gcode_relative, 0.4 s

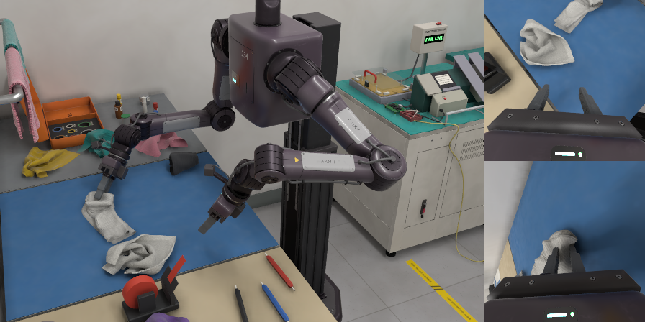R 564 -130 805, 60 37 -71, -37 -65 -66, 21. L 343 250 891, 40 -40 -82, -71 -71 0, 59. Base. Camera 734 1333 1744, -36 -79 -50, -91 41 -1

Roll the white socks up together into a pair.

T1 G91 G1 X0.2 Y-0.6 Z0.0 A-0.3 B-0.2 C0.0 S11.2
